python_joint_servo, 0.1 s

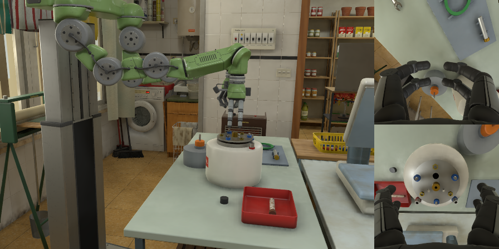R joints -26 43 43 18 48 -131 -29, 612 64 235, 0 0 -100, -22 98 0, 126, tips 19 -86 139, 18 86 140, -18 86 139, -18 -86 139. L joints 23 -1 86 26 122 145 -105, 511 383 231, 0 0 -100, 92 -39 0, 23, tips 18 19 130, 18 -19 131, -18 -18 130, -18 19 131. Torso joints 764. Base. Camera 911 -1204 503, -36 91 -21, 93 37 1
right.servo_j([-0.457, 0.749, 0.745, 0.317, 0.829, -2.282, -0.505])
right.gripper.move(0.126)
right.move_thumb(0.019, -0.086, 0.139)
right.move_index(0.018, 0.086, 0.140)
right.move_middle(-0.018, 0.086, 0.139)
right.move_ring(-0.018, -0.086, 0.139)
left.servo_j([0.408, -0.012, 1.505, 0.455, 2.130, 2.537, -1.826])
left.gripper.move(0.023)
left.move_thumb(0.018, 0.019, 0.130)
left.move_index(0.018, -0.019, 0.131)
left.move_middle(-0.018, -0.018, 0.130)
left.move_ring(-0.018, 0.019, 0.131)
torso.move(0.764)
base.move(0.000, 0.000, 0.000)

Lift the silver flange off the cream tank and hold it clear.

right.servo_j([-0.455, 0.747, 0.735, 0.323, 0.823, -2.272, -0.513])
right.move_index(0.018, 0.086, 0.139)
left.move_middle(-0.018, -0.019, 0.130)
left.move_ring(-0.018, 0.019, 0.130)
